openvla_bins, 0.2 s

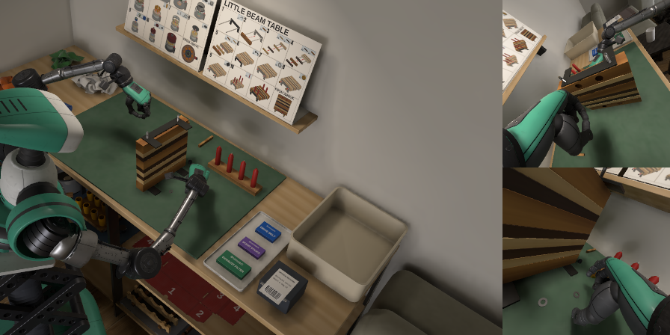R -233 52 1931, -30 42 86, 20 -85 48, 46, tips 15 5 123, 15 88 124, 6 43 75, -10 40 66, -22 39 60. L -417 -184 1887, -14 73 67, -95 -28 11, 0, tips 17 -40 106, 19 -51 107, 7 -44 67, -10 -41 60, -22 -40 55. Base. Camera 2232, 14 -73 -67

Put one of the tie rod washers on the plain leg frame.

125 129 130 103 142 164 84 129 135 119 129 122 120 128 128 128 128 128 128 128 128 128 129 109 153 128 128 128 0 128 128 128 128 128 128 128 128 128 128 128 128 128 128 128 128 128 128
